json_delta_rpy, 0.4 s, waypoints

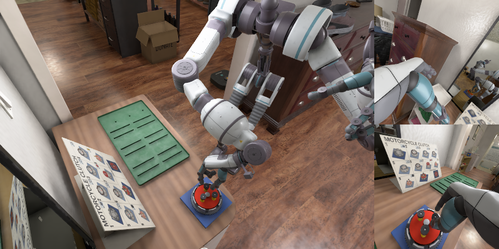R 741 193 108, 33 2 -94, 21 -98 5, 13, tips 21 34 153, 23 82 155, 8 54 93. L 598 408 558, 67 -50 -54, -64 -76 -9, 119, tips 21 14 152, 30 -130 154, 6 -130 154. Base. Camera 1135 363 899, -54 -41 -73, -64 76 5

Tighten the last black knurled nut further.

{"right": {"position": {"x": 1.2, "y": 6.3, "z": 12.9}, "rotation": {"roll": -3.9, "pitch": 3.4, "yaw": 25.2}, "thumb": {"thumb_x": -0.6, "thumb_y": 0.1, "thumb_z": 0.0}, "index": {"index_x": -0.3, "index_y": -0.1, "index_z": 0.0}, "middle": {"middle_x": -0.1, "middle_y": 0.1, "middle_z": 0.3}}, "left": {"position": {"x": 0.1, "y": -0.5, "z": -0.1}}, "base": {"forward": 0.1, "left": 0.0, "turn_left": 0.0}}
